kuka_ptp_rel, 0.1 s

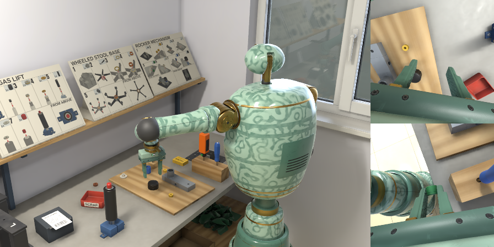R joints 5 17 -38 128 80 -117 -7, 250 -15 109, -10 52 -85, 98 17 -1, 20. L joints 11 95 -32 126 100 -77 48, 305 420 169, 0 -1 -100, 18 98 0, 60. Torso joints 368. Base. Camera -1243 1272 1164, 77 -51 -39, -55 -83 0

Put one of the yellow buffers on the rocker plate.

R: PTP_REL {A1 0.02, A2 -0.06, A3 -0.08, A4 0.01, A5 -0.07, A6 -0.05, A7 0.09}
R: GRIP(9.6)
L: PTP_REL {A1 -0.02, A2 0.14, A3 -0.11, A4 -0.05, A5 -0.02, A6 0.27, A7 -0.19}
SET_base({forward 13.1, left -11.0, turn_left -1.85})
